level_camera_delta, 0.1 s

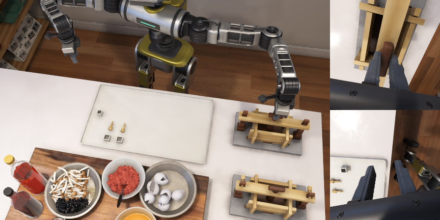R -463 1210 1008, 0 100 0, -10 0 100, 34. L 407 1250 705, 0 100 0, 18 0 98, 15. Base. Camera 1432, -4 86 51, 100 4 0

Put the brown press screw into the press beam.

R500500500 L500500499500487500540 B500500500
